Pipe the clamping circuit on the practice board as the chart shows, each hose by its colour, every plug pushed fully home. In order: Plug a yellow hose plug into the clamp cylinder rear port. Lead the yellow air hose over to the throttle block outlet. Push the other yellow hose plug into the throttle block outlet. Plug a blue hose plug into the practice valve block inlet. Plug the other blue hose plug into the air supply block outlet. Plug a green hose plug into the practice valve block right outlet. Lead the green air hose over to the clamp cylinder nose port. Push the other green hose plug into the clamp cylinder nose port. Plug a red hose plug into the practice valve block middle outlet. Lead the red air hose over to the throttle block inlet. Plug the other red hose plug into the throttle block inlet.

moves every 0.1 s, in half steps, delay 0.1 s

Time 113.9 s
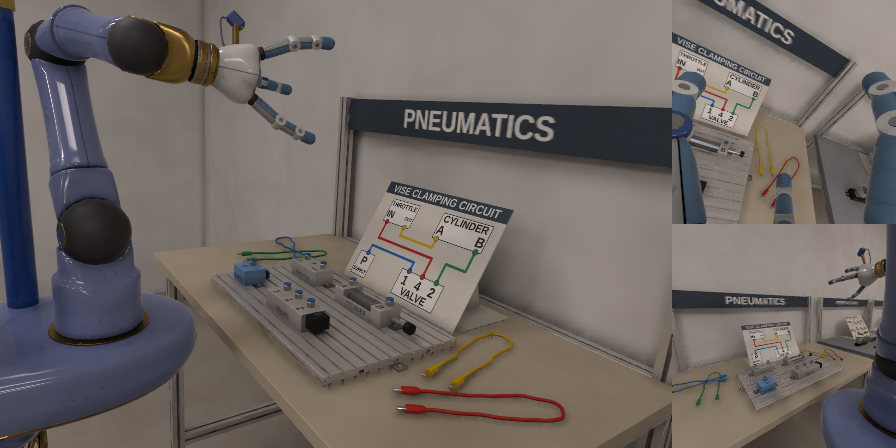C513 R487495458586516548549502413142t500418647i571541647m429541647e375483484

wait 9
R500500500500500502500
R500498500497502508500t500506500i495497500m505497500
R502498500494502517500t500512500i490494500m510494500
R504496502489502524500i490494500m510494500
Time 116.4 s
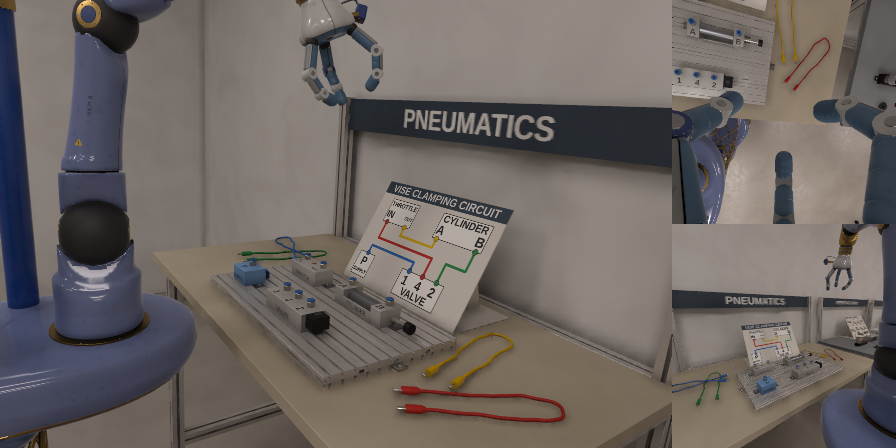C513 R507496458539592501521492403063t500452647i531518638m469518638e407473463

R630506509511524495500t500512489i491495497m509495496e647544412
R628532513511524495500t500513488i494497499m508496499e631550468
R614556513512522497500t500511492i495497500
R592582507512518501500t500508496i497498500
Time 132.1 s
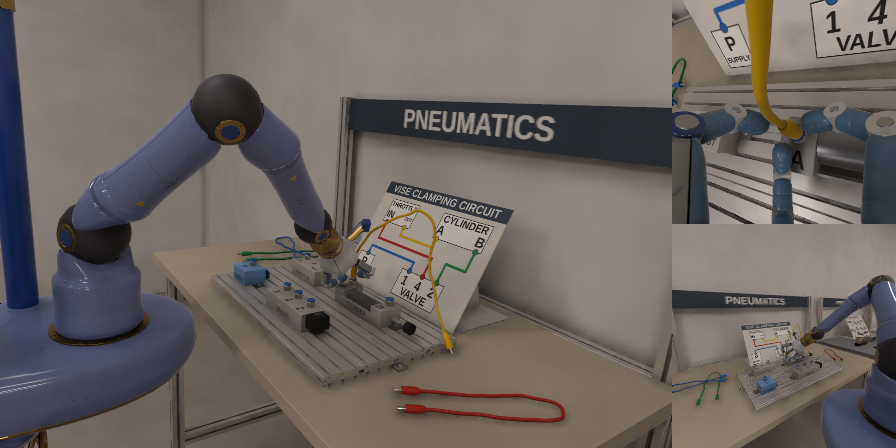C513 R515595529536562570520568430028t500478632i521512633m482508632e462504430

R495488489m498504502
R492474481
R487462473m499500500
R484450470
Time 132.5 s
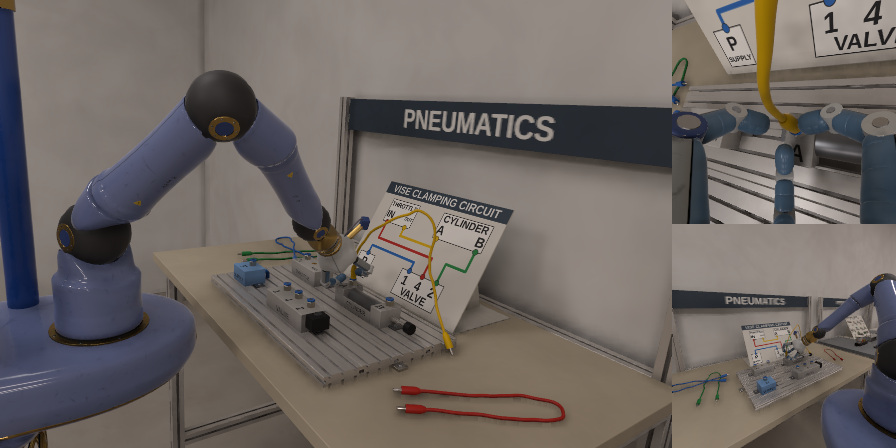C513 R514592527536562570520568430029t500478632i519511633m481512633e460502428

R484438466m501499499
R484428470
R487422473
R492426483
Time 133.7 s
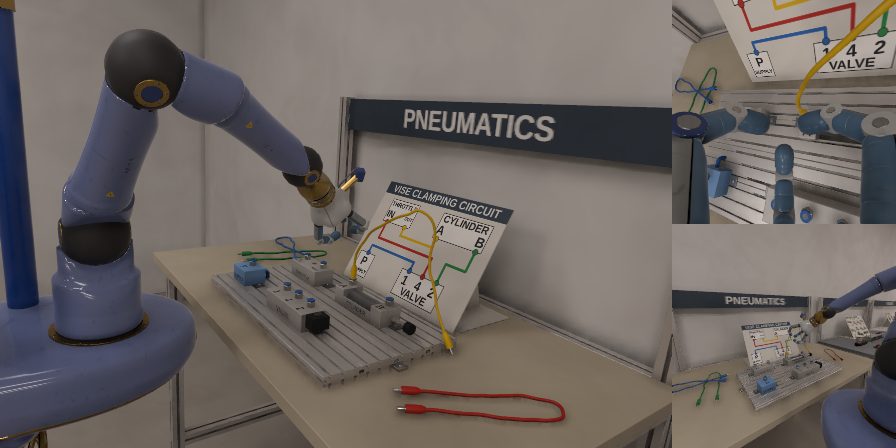C513 R509566518536562570521568429028t500478632i519511633m481511632e440493416

R504498498477490491500e493478529
R506500497469490490500
R509498493460488487500
R515498490454486487500
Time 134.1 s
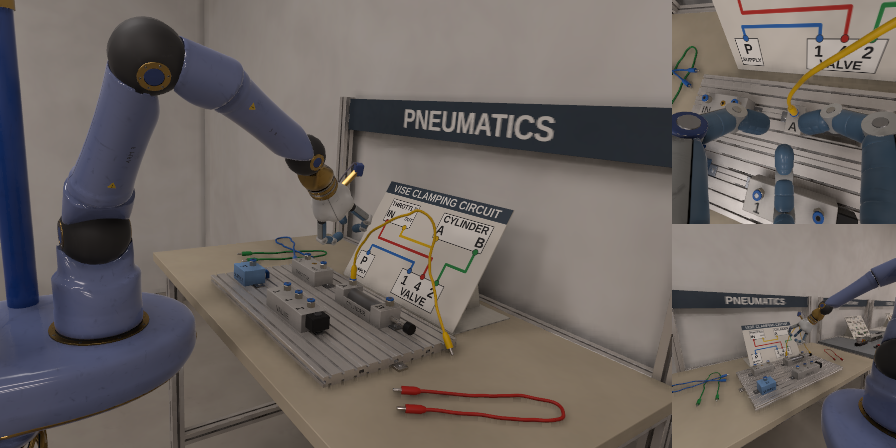C513 R510566517536571560531552420028t500478632i519511633m481511632e439489422

R520498483448484486500
R528498479444482485500
R535496470442480485500
R543496459442474485500e517500542
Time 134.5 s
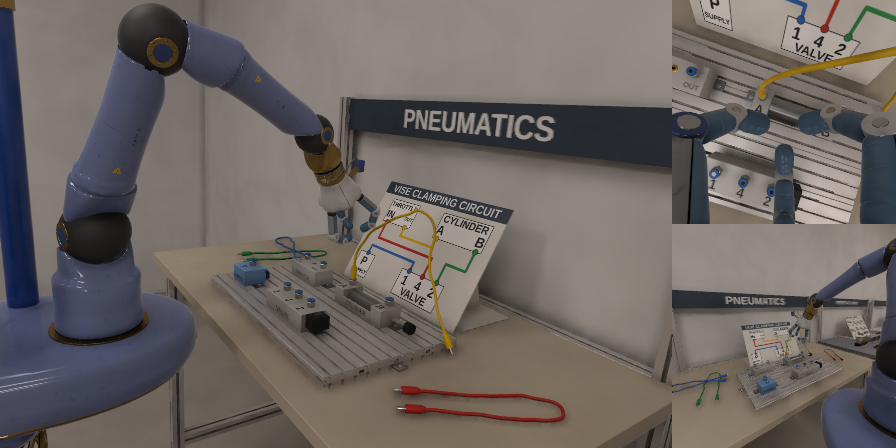C513 R515566512538586535545516412028t500478632i519511633m481511632e436482437

R560498443449466482500e531516508
R574500429456458483500e540524483
R581502420460452485500e545532468
R585504417464448486500e546536460
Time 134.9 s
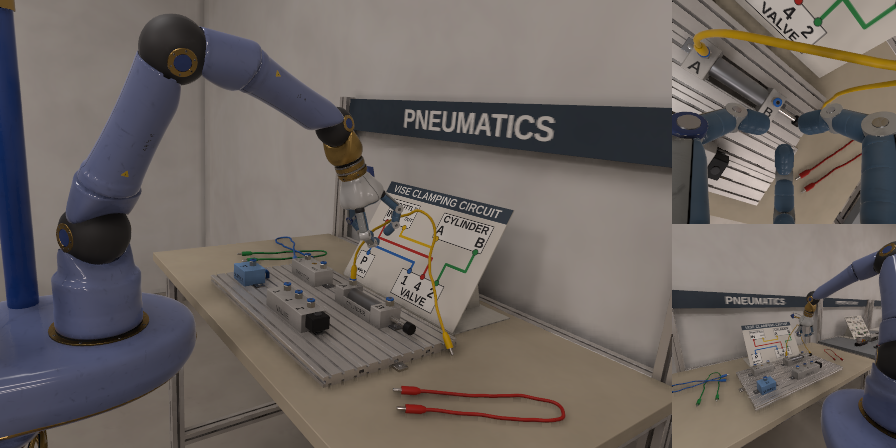C513 R528566499542590515567481428028t500478632i519511633m481511632e442484440

R587508415466446486500e545544454
R583512418472446487500e544550448
R574522425493446491500e541568419
R561532436517446494500e539596391
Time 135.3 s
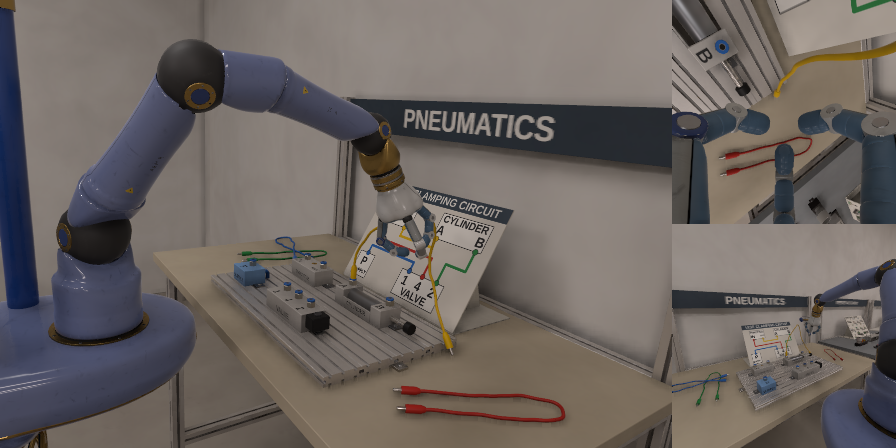C513 R545568482544589513586463465028t500478632i519511633m481511632e451494430

R546542448538452495500
R534546462548458496500
R523550473552462496500
R518556480552466494500
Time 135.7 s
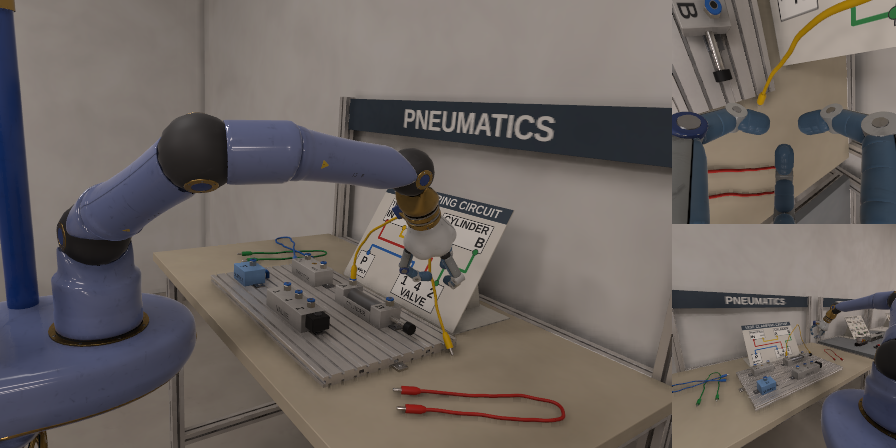C513 R554576473536580549593467486028t500478632i519511633m481511632e459517408

R512558484549472492500
R509560489543476493500
R505560493535480492500
R504560498529484492500
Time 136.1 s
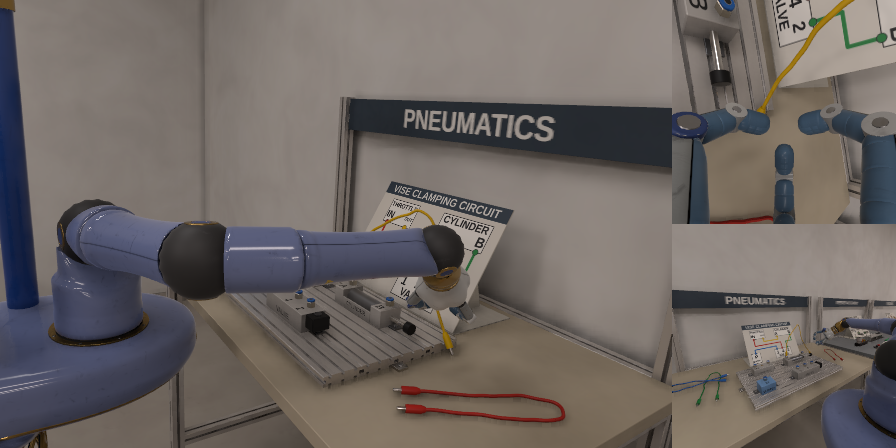C513 R556587470526558578594465494028t500478632i519511633m481511632e462548397

R502552500519488494500e505578507
R502540500509492495500e501552508
R500522502
hold
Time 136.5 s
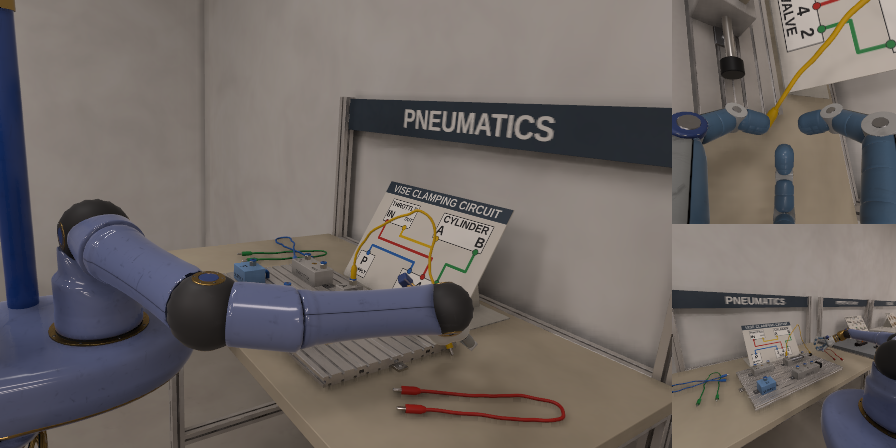C513 R557597470522546586592461497028t500478632i519511633m481511632e463565398

hold
hold
R503504508500502498500
R506510517
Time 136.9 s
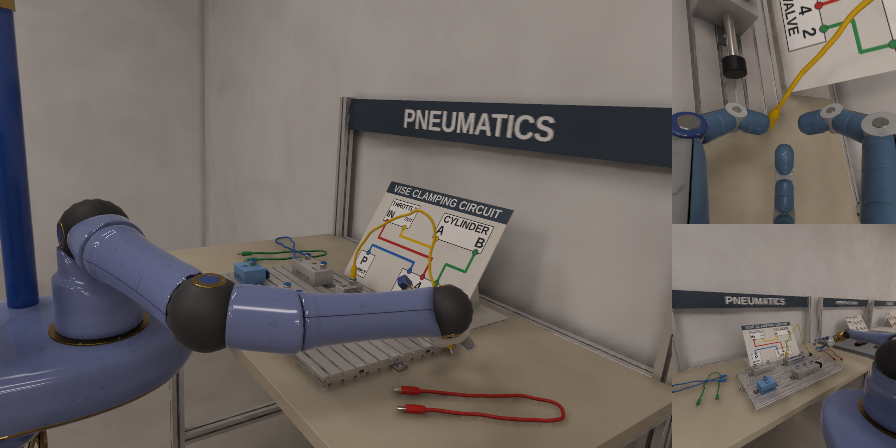C513 R557597470522547586592461497028t500478632i519511633m481511632e464565398

R507514525498506498500
R509514527496508498500
R508514529494510497500
R510514531496510497500
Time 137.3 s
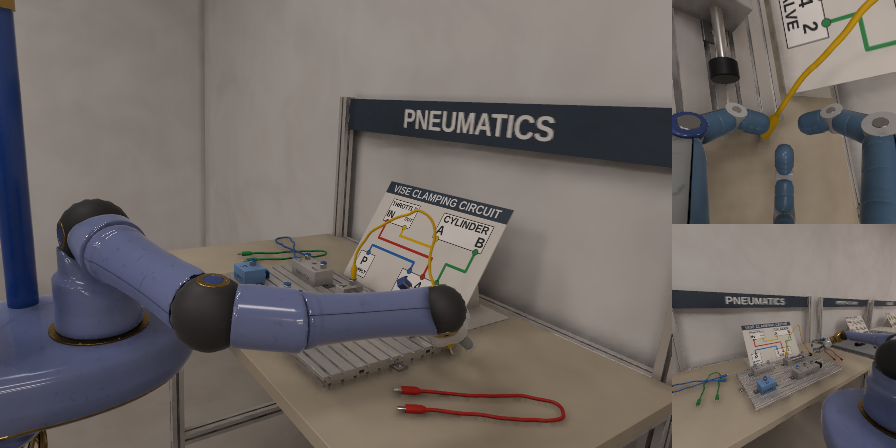C513 R558600475526548584591460494028t500478632i519511633m481511632e464566399

R510516529496508498500
R509514527
R507514523
R506512519
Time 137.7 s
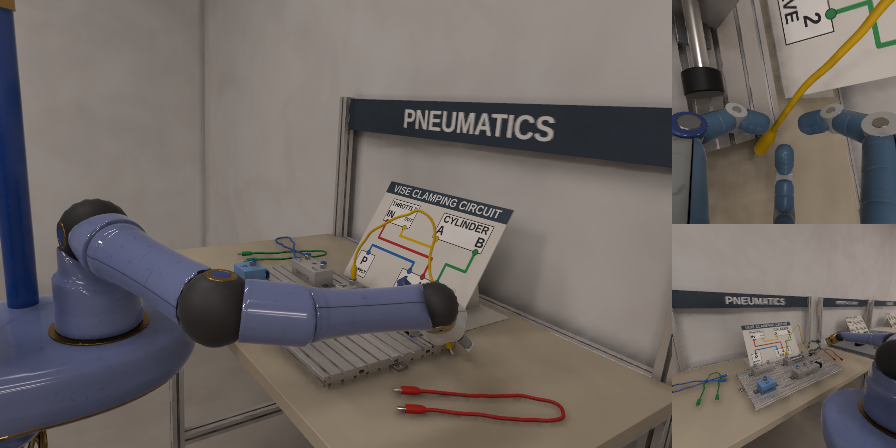C513 R561603481530550581591459491028t500478632i519511633m481511632e466565400

R506510515
R505506511
R503504506
hold
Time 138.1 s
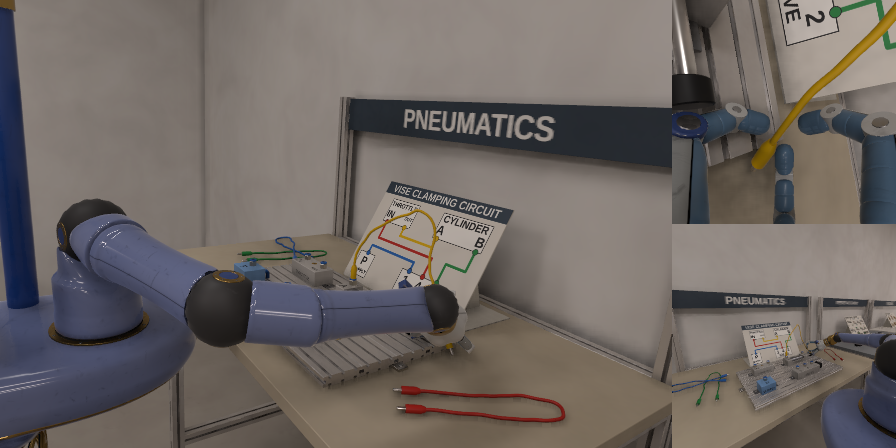C513 R562605484530550581591459491028t500478632i519511633m481511632e468566403

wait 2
R500498498t500505500i496497500m504497500
R498496496
Ri496497500
R500498498t500504500i495498500m504498500
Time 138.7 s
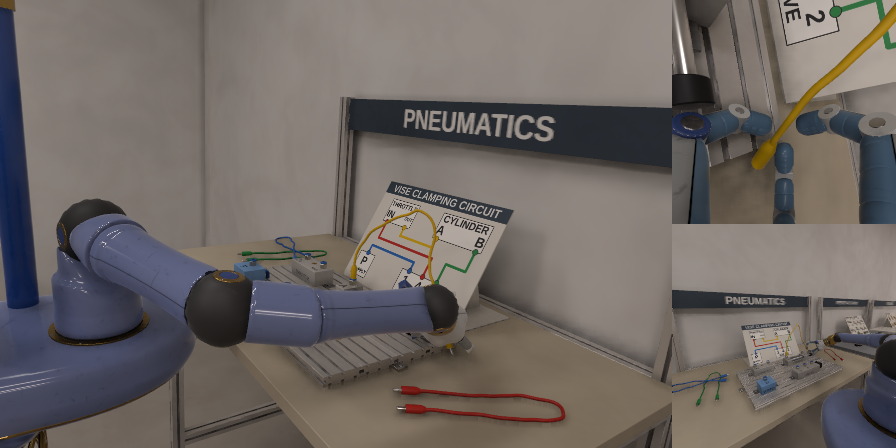C513 R562605484531550581591459491022t500481632i517509633m483510632e468566403

Ri495498500m504498500
Rt500504500i495498500m504498500
Rt500504500i495497500m504497500
R500500498t500504500i495497500m504497500
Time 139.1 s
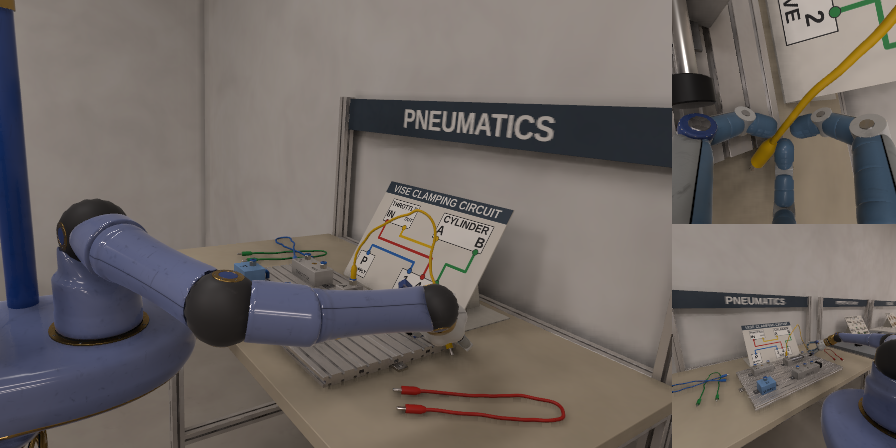C513 R562605484531550581591459491013t500485633i512507633m488507633e467566402

Rt500505500m504497500
Rt500505500i494496499m505497500
Rt500501499i498499498m505497499
Rm506496498
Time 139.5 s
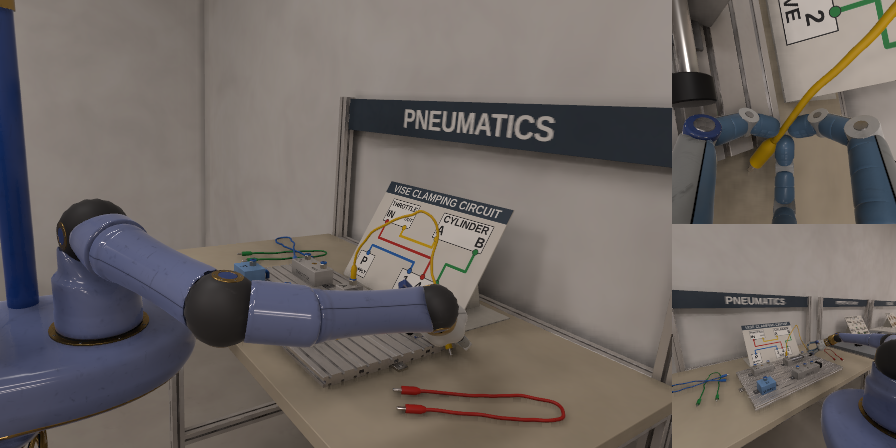C513 R562605484531550581591459491008t500487634i510506635m490506634e467566402

Rm506495498
Rm506495498
Rt500502498i497498498m502498498
Rt500506496i493495495m505496494
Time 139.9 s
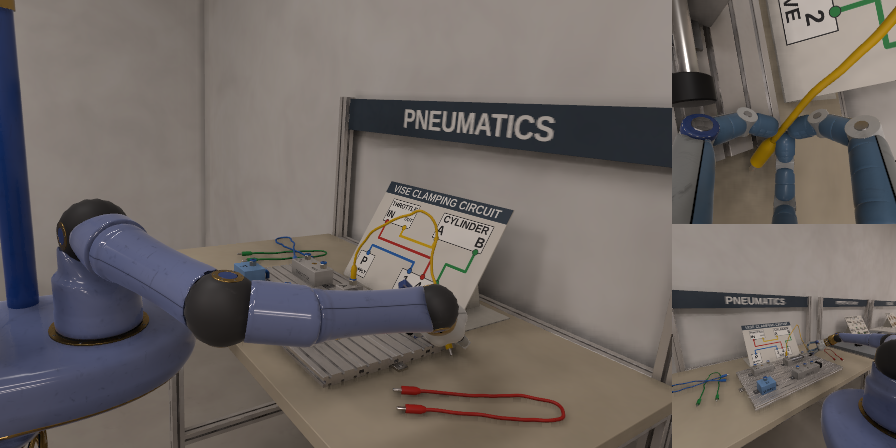C513 R562605484531550581591459491007t500486634i510506634m494505634e467566402

Rt500507496i492495494m507495493
hold
hold
hold
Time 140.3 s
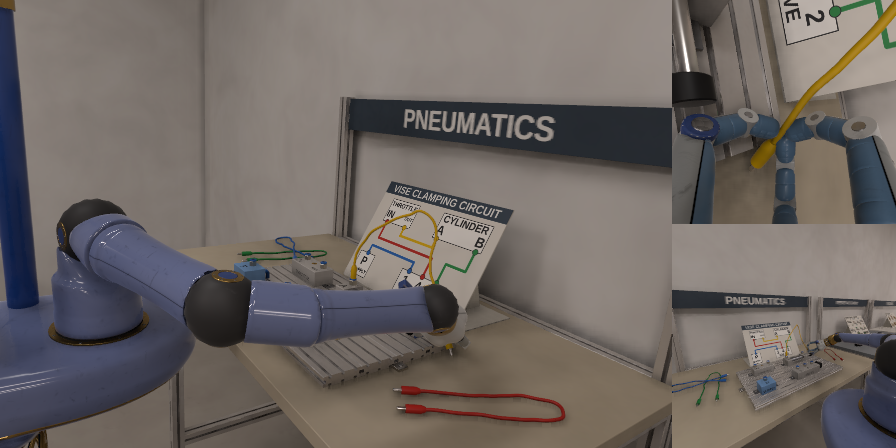C513 R562605484531550581591459491004t500487633i507505632m495505633e467566402

hold
hold
hold
hold
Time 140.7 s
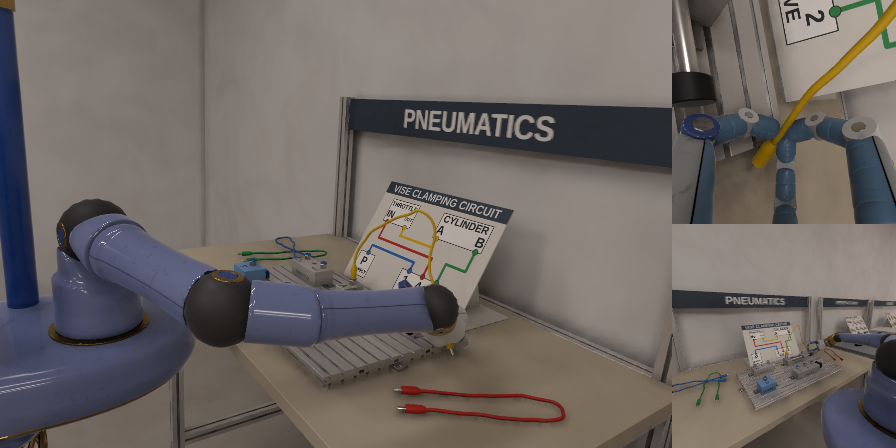C513 R562605484531550581591459491003t500487633i507505632m495505633e467566402

R498484500
R498468500500500498500
R498452502500498496500e500478496
R498440504497496494500e498476496
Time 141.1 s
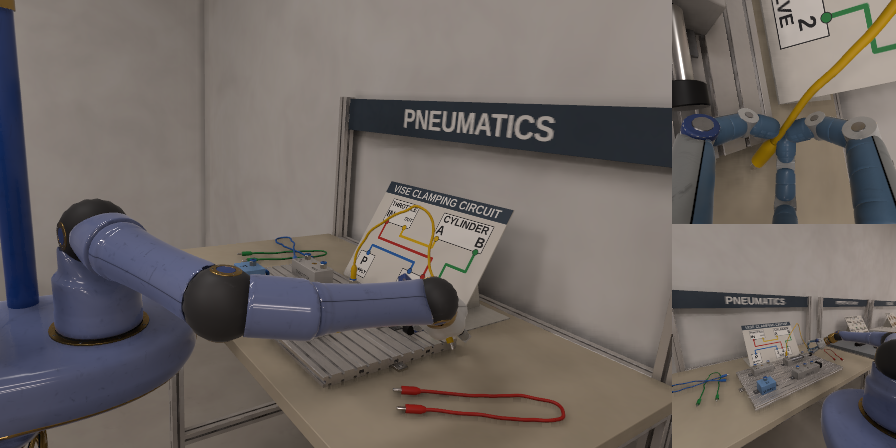C513 R561601484531550581590458491003t500487633i507505632m495505633e467564402

R499424506494492487500
R497408508489488477500
R493394513480484470500
R490382519472482465500
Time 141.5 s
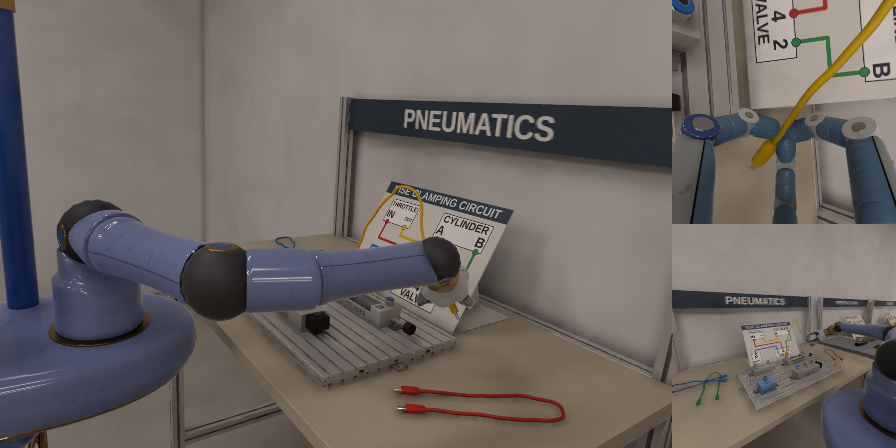C513 R561584485532551580585447500003t500487633i507505632m495505633e467556401

R489380525467482462500e498402518
R488384532463480460500e495408525
R486396536461478460500
R485410542461478462500
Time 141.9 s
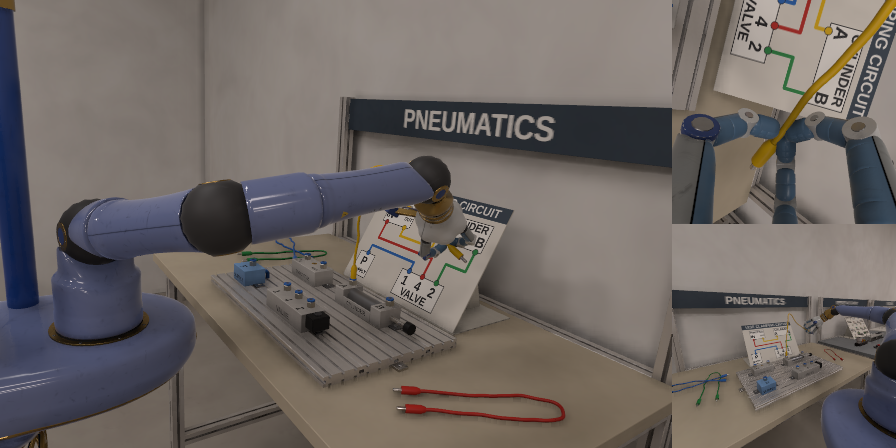C513 R559560490537560571566429526003t500487633i507505632m495505633e466536404

R484424548460478465500t500507496i494495495m508494494
R482436551458478465500t500506497i495496496m506494495
R480448555458476467500
R481456557458474469500i495495496e501448556
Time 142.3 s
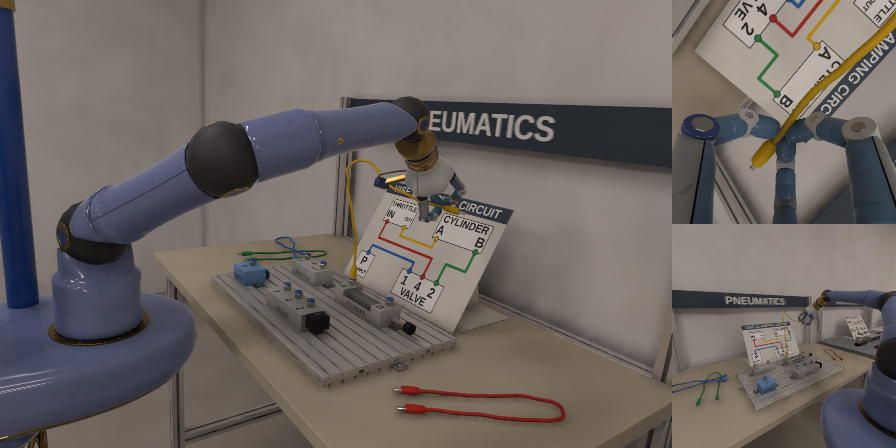C513 R555545500543570558540428557003t500487633i507506632m495505633e465519414

R481466557456474471500t500507496i493494495m508493493e501454560
R479474557454474471500t500508495i492494493m509493492e497456563
R477478557454474471500t500509494i491493492m510492490e496458565
R475482557455474475500t500510494i490492491m512492490e496464565
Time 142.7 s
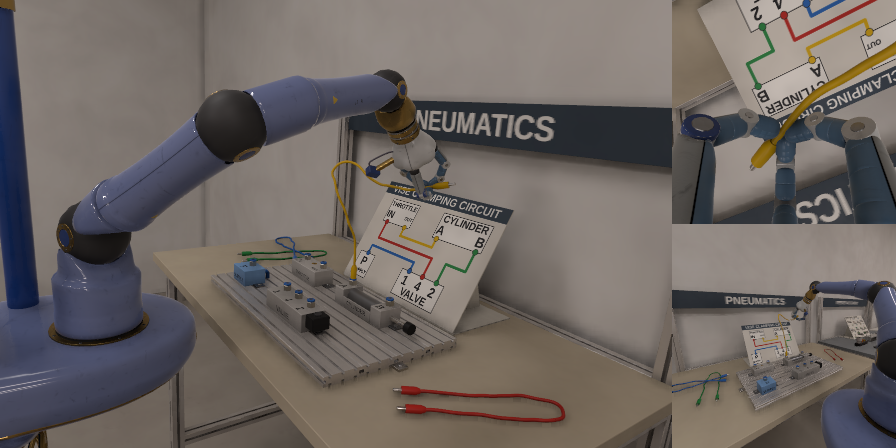C513 R551539512549576543512445583002t500487633i506505632m495505633e465509426

R475488557453472477500t500507496i494495494m508494493e498468567
R472490556451472478500t500506497i495496496m506495495e496472569
R472494554451472480500t500507496i494495495m508494494
R470496552451472482500t500508495i492494493m509493492
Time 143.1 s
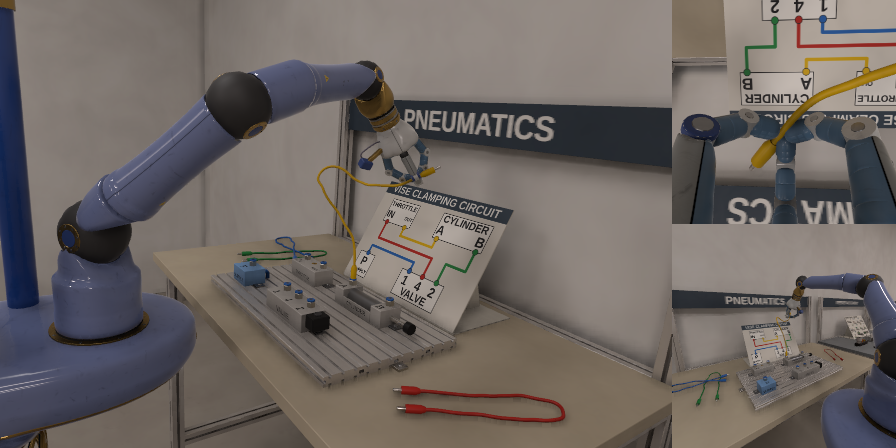C513 R546537523555579527487477596003t500487632i506506632m495505633e464502440

R467498548452472484500t500509495i491493493m510492491
R467498544450472486500t500508495i492494493m509493492
R465500542450472488500t500505497i496496496m506495495
R465500540448470488500t500506497i495495496e495498563
